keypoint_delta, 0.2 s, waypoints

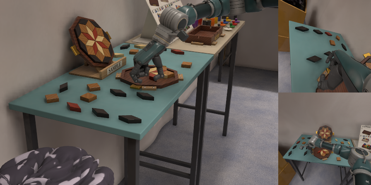R 33 444 1135, 5 100 1, -93 5 -36, 25, tips 17 19 106, 17 74 107, 7 43 74, -10 41 65, -22 39 58. Base. Camera 479, 0 39 92, 100 -1 0

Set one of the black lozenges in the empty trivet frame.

R497509468486502502498499496t500500500i500500500m500500499r500500501l501500501 B500500500
